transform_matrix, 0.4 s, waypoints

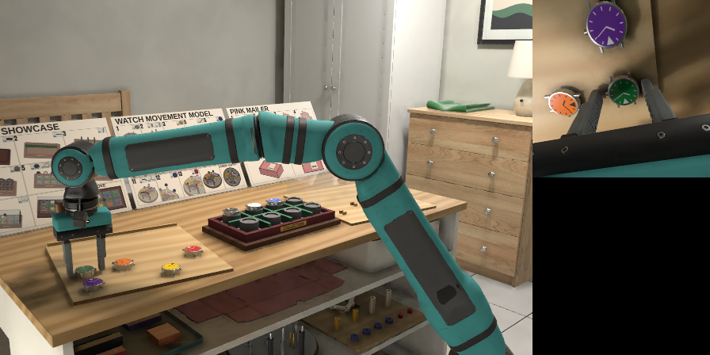R 854 360 26, 0 0 -100, 57 82 0, 54. Base. Camera 47 1175 485, 42 -88 -23, -90 -43 1
matrix: -0.822 0.569 0.000 0.854 0.569 0.822 0.000 0.360 0.000 0.000 -1.000 0.026; gripper: 0.054
base: 0.000 0.000 0.000

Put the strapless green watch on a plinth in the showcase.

matrix: -0.822 0.569 -0.001 0.854 0.569 0.822 0.000 0.360 0.000 -0.001 -1.000 0.027; gripper: 0.040
